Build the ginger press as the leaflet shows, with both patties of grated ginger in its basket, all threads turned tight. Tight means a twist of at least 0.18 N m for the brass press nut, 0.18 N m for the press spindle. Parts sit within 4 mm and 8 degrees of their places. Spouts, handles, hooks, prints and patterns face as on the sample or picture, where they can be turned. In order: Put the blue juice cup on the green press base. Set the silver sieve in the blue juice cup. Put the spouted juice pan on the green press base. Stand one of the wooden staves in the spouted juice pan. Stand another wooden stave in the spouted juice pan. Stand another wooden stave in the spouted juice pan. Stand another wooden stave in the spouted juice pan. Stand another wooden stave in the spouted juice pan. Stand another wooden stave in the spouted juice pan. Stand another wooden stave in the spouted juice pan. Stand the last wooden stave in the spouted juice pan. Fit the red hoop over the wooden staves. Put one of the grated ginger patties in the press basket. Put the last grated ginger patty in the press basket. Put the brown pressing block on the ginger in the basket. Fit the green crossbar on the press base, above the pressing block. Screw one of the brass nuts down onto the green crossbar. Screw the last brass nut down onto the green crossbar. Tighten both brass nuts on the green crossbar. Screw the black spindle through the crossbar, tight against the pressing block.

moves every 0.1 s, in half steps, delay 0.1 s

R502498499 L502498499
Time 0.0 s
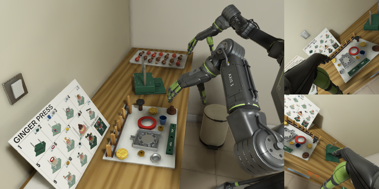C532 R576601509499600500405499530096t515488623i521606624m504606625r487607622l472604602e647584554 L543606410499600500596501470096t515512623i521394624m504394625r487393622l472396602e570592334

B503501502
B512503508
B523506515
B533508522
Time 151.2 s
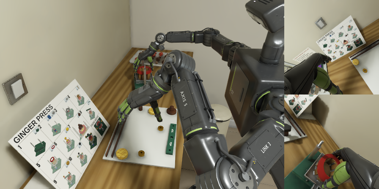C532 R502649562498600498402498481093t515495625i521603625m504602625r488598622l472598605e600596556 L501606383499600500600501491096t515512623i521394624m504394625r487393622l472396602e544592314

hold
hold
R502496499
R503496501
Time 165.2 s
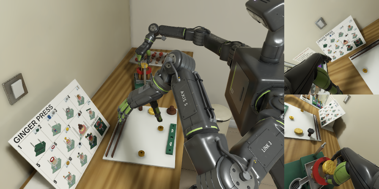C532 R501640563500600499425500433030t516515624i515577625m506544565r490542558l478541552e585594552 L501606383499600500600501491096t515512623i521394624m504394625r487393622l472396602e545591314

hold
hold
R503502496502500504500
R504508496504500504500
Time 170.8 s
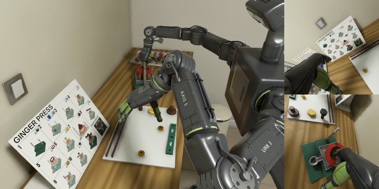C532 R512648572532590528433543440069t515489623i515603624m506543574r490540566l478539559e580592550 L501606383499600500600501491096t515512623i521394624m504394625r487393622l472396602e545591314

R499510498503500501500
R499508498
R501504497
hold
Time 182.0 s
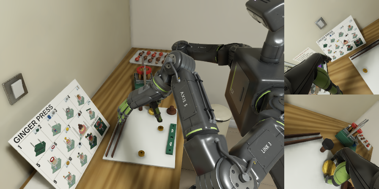C532 R514675487499600499465500594032t515514625i515578625m506543574r490540566l478539559e554606530 L501606383499600500600501491096t515512623i521394624m504394625r487393622l472396602e545591314

Rt501508499i501492499
Rt500508499m500500497r500500497
Rm500500497r500500497l500500498
Rm500500497l500500498
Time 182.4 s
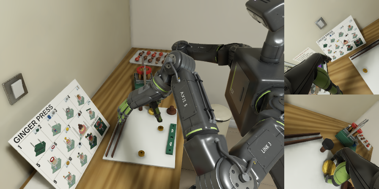C532 R514675487499600499465500593031t515515624i515577625m506543570r490541562l479540556e554606530 L501606383499600500600501491096t515512623i521394624m504394625r487393622l472396602e545591314

R503496501m500500497r500500497l500501498
R503488501
R502478504m500500497r500501498l500501498
R502466513
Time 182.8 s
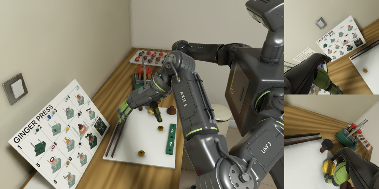C532 R514673488499600499464500593031t515515624i515577625m506543567r490541559l478541554e555605531 L501606383499600500600501491096t515512623i521394624m504394625r487393622l472396602e545591314

R505454527e518472522
R508442547m500501499r500501499e535462538
R510434569e552456550
R515434587
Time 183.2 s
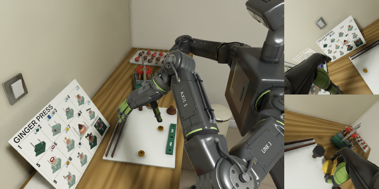C532 R515662498499600499465500593031t515515624i515577625m506544565r490542558l478541553e562597539 L501606383499600500600501491096t515512623i521394624m504394625r487393622l472396602e545591314

R516436597
R515440605
R510446609
R504452610
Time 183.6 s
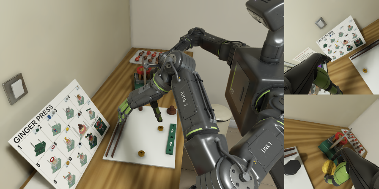C532 R518649521499600499464501593031t515515624i515577625m506544565r490542558l478541553e582592551 L501606383499600500600501491096t515512623i521394624m504394625r487393622l472396602e545591314

R498458611500498500500
R490464613
R481466613
R468474604503500501500e514490502
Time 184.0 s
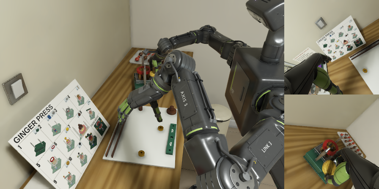C532 R515641546499600498464501593031t515515624i515577625m506544565r490542558l478541553e595592555 L501606383499600500600501491096t515512623i521394624m504394625r487393622l472396602e545591314

R457480591
R450488570
R450498548
R463504523
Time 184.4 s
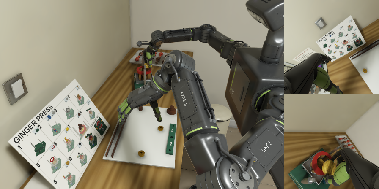C532 R505639562499600499464501593031t515515624i515577625m506544565r490542558l478541553e591590554 L501606383499600500600501491096t515512623i521394624m504394625r487393622l472396602e544591314

R479506506
R490502498
hold
hold
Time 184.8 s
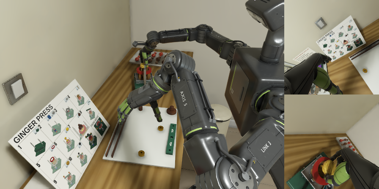C532 R502640564499600499464500593031t515515624i515577625m506544565r490542558l478541553e588590553 L501606383499600500600501491096t515512623i521394624m504394625r487393622l472396602e545591314

hold
hold
Rt502507499
R502496495
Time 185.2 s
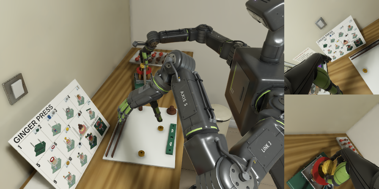C532 R502640564499600499464500593031t515515624i515577625m506544565r490542558l478541553e588590553 L501606383499600500600501491096t515512623i521394624m504394625r487393622l472396602e545591314

hold
R502496495
hold
hold
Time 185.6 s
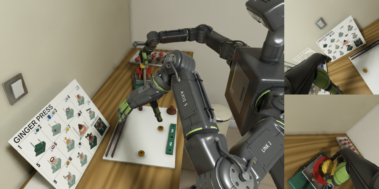C532 R502640563499600499464500593031t516515624i515577625m506544565r490542558l478541553e588590553 L501606383499600500600501491096t515512623i521394624m504394625r487393622l472396602e545591314

hold
R500504500504498498500t499507500
R500510500505498497500
R502510499
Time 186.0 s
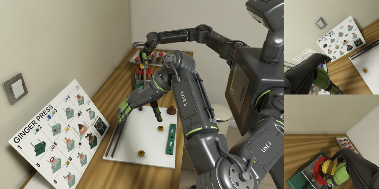C532 R501642563500600501463499593031t516515624i515577625m506544565r490542558l478541553e587591553 L501606383499600500600501491096t515512623i521394624m504394625r487393622l472396602e545591314

R502506499
R502506499
R502506499
R503506496
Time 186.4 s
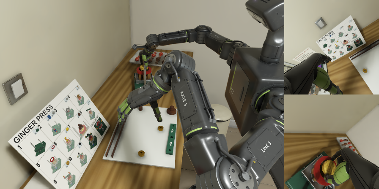C532 R501644564500600502463498593031t515515625i515577625m506544565r490542558l478541553e587591553 L501606383499600500600501491096t515512623i521394624m504394625r487393622l472396602e545591314

R503504496
R502502499
hold
hold
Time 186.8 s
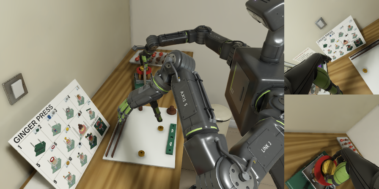C532 R501645564500600502463498593031t515515625i515577625m506544565r490542558l478541553e587592553 L501606383499600500600501491096t515512623i521394624m504394625r487393622l472396602e545591314

R503496496
Rt501505500i500494500
Rt500502500i500498500
Rt500499500i500501500
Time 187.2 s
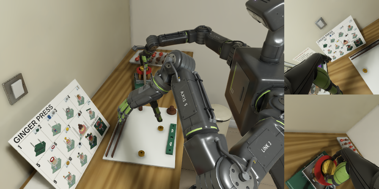C532 R501645563500600502463498593031t515515625i515578625m506544565r490542558l478541553e587592553 L501606383499600500600501491096t515512623i521394624m504394625r487393622l472396602e545591314

Rt500497500i500503500
Rt500495500i500505500
Rt500495500i500505500m500499504r500500502l501499502
Rt500497500m500500506r500500504l501498503
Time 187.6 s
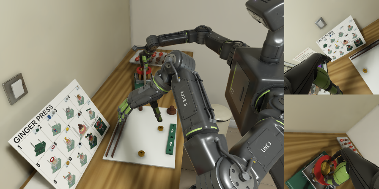C532 R501645563500600502463498593038t515510625i515582625m506544565r490542558l478541553e587592553 L501606383499600500600501491096t515512623i521394624m504394625r487393622l472396602e545591314

Rm500499507r500499504l500499506
Rm500500506r500500504l500499504
R502492499r500500502l500500503
R502482499r500500502
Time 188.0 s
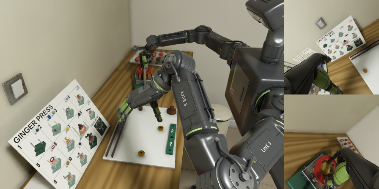C532 R501645564500600502463498593040t515509625i515584625m506543573r490542563l478539558e587591553 L501606383499600500600501491096t515512623i521394624m504394625r487393622l472396602e545591314

R501472497r500500502l500500501
R503466496
R501468497r500499501
R502476499r500499501
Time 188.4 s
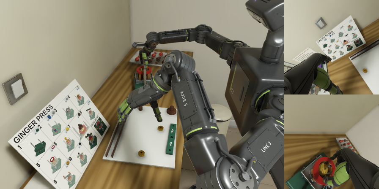C532 R501639563500600502463498593040t515509625i515584625m506543574r490541565l478539559e587590553 L501606383499600500600501491096t515512623i521394624m504394625r487393622l472396602e545591314

hold
hold
hold
hold
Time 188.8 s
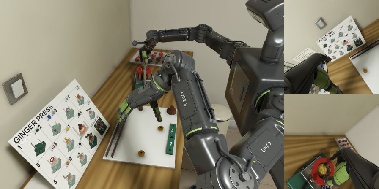C532 R501638564500600502463499593040t515509625i515584625m506543574r490540566l478539559e587590553 L501606383499600500600501491096t515512623i521394624m504394625r487393622l472396602e545591314

hold
hold
hold
R506498495500496500500t500502500i500497500l501500500
